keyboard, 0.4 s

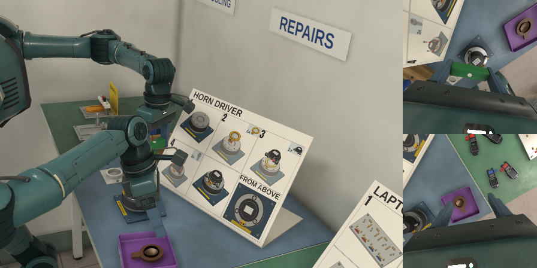R -38 559 768, 34 94 -1, 10 -4 -99, 80. L -75 530 1031, 0 100 0, -50 0 -86, 75. Base. Camera 707, 4 42 91, 100 -9 0

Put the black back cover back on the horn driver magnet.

L> r7 e13 x10
